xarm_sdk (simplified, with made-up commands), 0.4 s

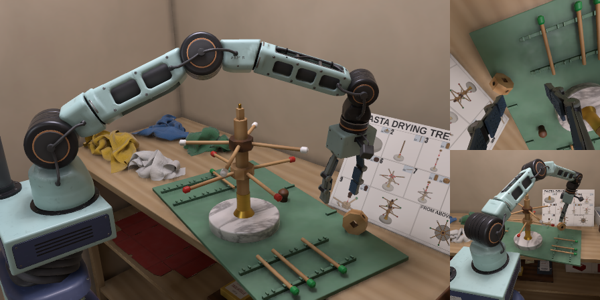R 621 -277 159, 3 18 -98, -99 17 0, 78. Base. Camera -174 -966 700, 51 77 -38, 82 -57 -5
arm.set_servo_cartesian([620.9, -277.3, 158.9, -179.9, 10.8, -99.6])
arm.set_gripper_position(479)
base.move(0.0, 0.0, 0.0)

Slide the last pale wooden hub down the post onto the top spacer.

arm.set_servo_cartesian([625.7, -293.3, 136.1, -180.0, 20.6, -133.7])
base.move(-0.1, 0.0, 0.0)
